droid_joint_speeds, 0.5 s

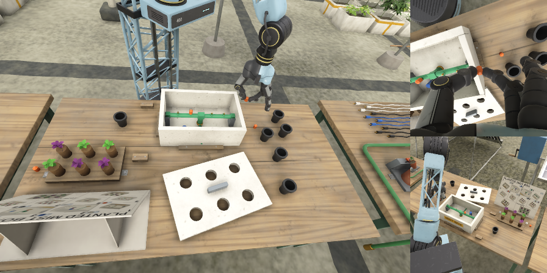R joints 30 38 21 110 -21 37 -21, 658 -134 179, -3 2 -100, 90 43 -2, 8, tips 0 -15 174, 30 95 176, 0 17 177, -30 94 176. Torso joints 580. Camera 859 -771 716, -30 51 -81, 77 63 12

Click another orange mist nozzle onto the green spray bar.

[-0.15, -0.09, -0.32, 0.07, 0.30, -0.06, 1.01, 1.00, 0.000, 0.000, 0.000, 0.000, 0.000, 0.000, 0.000, 0.000, 0.000, 0.000, 0.000, 0.000, 0.002]
